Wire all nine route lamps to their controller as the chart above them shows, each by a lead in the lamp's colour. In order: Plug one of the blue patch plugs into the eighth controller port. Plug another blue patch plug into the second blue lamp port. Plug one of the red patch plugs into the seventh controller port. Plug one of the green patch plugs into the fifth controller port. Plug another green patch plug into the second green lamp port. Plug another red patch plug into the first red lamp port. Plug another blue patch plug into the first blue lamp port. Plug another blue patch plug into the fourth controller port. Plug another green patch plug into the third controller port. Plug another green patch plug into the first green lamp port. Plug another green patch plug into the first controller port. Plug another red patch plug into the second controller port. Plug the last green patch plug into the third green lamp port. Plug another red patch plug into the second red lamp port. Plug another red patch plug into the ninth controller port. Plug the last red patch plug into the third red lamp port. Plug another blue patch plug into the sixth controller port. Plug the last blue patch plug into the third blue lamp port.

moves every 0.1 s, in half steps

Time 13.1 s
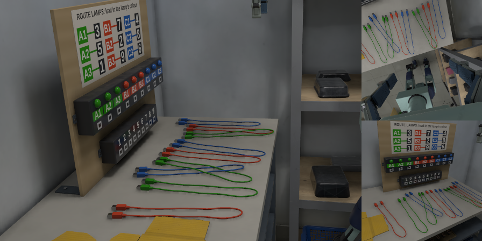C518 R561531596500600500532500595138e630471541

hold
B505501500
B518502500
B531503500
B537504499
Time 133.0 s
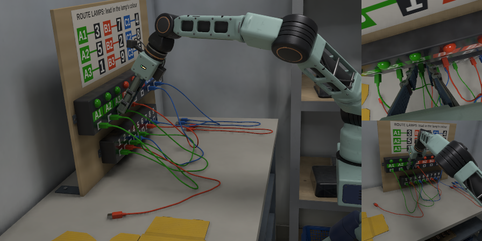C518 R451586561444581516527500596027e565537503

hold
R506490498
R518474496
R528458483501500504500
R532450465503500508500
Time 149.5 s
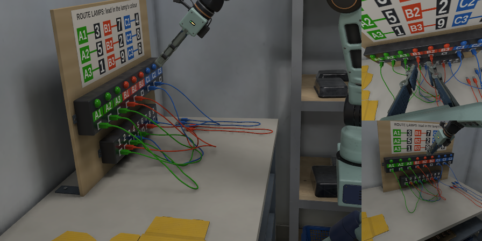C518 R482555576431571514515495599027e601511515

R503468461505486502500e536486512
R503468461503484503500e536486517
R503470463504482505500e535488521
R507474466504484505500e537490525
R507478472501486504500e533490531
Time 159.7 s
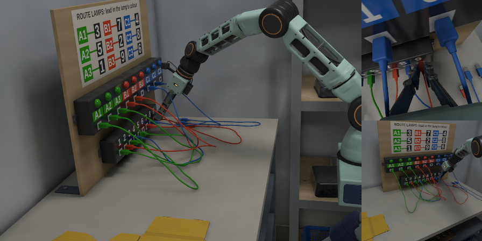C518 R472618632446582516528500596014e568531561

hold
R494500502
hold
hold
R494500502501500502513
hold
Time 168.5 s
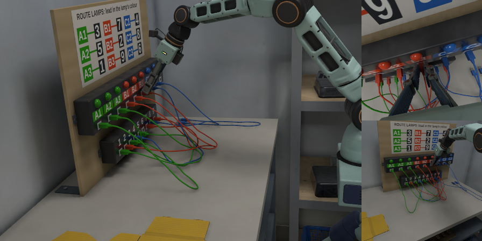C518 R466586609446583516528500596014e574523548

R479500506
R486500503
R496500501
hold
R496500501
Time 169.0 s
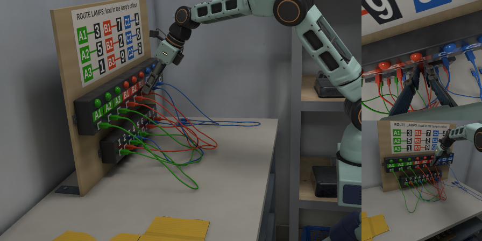C518 R466586609445582516528500596014e575522547

hold
hold
R496500501501500502513
hold
hold
R500500500
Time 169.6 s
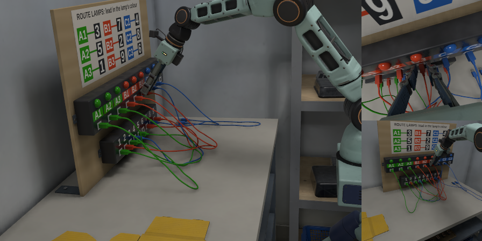C518 R465586610444581517528500596027e575522547

R506490498
R517472494
R535458498
R552454509
R564466530
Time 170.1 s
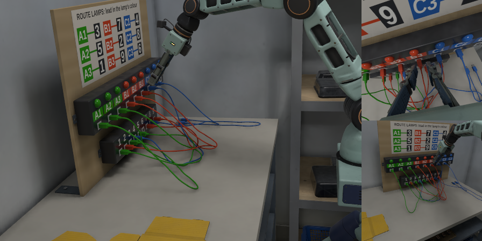C518 R474577610444581517528499596027e582517546

R571488555501502502500
R573506571
R574510575
R574508575
R574508575500502500500
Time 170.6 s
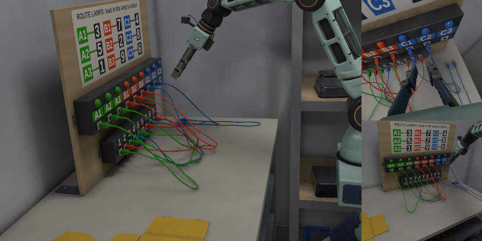C518 R494578630443580518529499596027e592514552

R574510575
R576510574501502502500
R569520573e503504526
R561536573
R540560562500502500500
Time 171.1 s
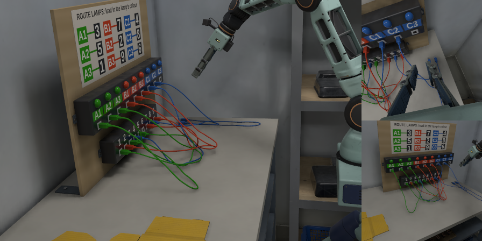C518 R512585650442580518530500595027e594515560

R518580549
R494594530503502501500
R477600519503502501500
R472598510
R472594510500502500500
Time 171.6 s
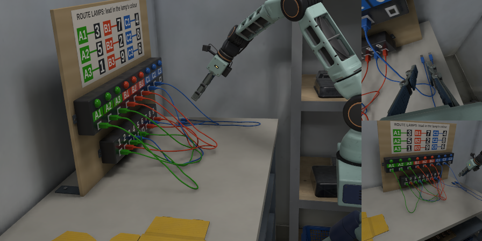C518 R509611657442579519531500595027e587521570

R473580508
R475556507503502501500
R483532506
hold
hold
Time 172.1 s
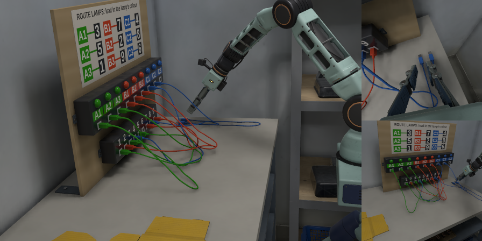C518 R505621659442578521532499595027e582527575

hold
R499500498
hold
R497504499e491504499
R487520505498496501500
R474536510498494501500
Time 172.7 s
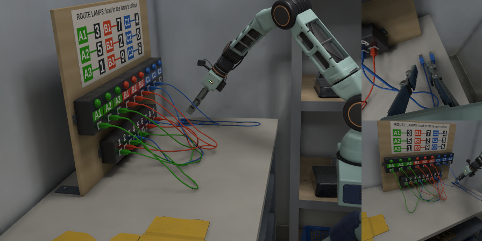C518 R503623659441579519531500595027e580528576

R469542515500494500500
R469540509
R473536508500498500500
R479530508
R489516504
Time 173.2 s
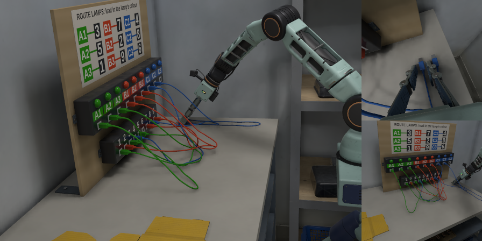C518 R496633661441579517527500596027e575537582

R496504501
hold
hold
R500500500500500500473
hold
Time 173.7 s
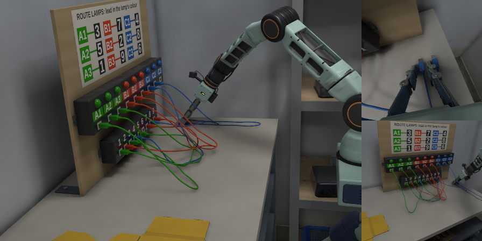C518 R495634662441579517528500596023e574537582

hold
hold
hold
hold
R502496499
R506478498
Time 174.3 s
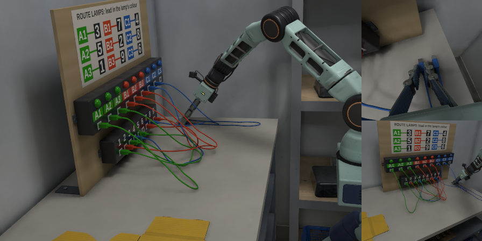C518 R495634662441579517528500596014e575537582

R509456497
R513436495
R514424493
R518410491
R520402491e521466465
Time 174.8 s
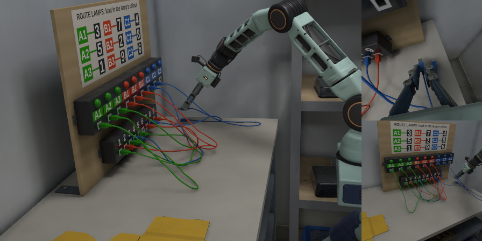C518 R499616660441579517528500596014e580529576

R523396492
R521396488
R518398479
R509406461
R496424436
